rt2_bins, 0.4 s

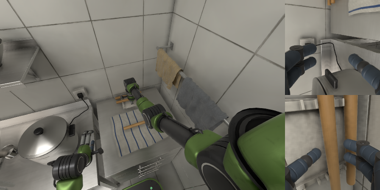R 770 -150 326, 53 0 -85, 85 0 53, 34, tips 0 -26 146, 12 25 147, -12 25 147. L 436 152 483, 88 -15 -46, -45 8 -89, 49, tips 0 34 145, 12 -33 147, -12 -33 147. Base. Head -20 48. Camera 108 -27 1111, 63 -23 -74, -34 -94 0

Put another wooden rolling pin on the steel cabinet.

0 136 128 116 128 128 128 185 128 128 128 128 128 128 128 128 128 128 128 128 128 128 128 155 128 128 128 128 128 128 128 128 128 128 128 128 128 128
